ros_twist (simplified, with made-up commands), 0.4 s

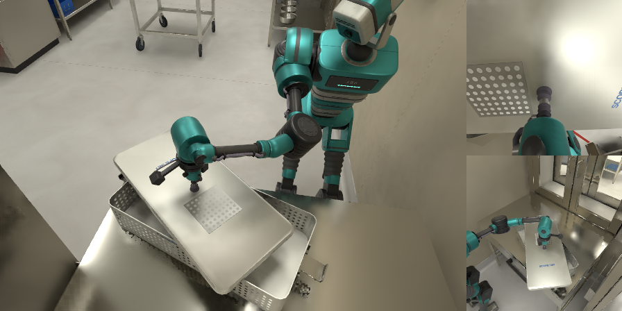R 479 -402 124, 0 0 -100, -50 -87 0, 0. Camera 926 -249 719, -70 -9 -71, -15 99 3

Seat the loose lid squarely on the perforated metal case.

twist: {linear: {x: 0.013, y: 0.019, z: 0.061}, angular: {x: 0.01, y: 0.01, z: 0.17}}
gripper: {position: 0.000}
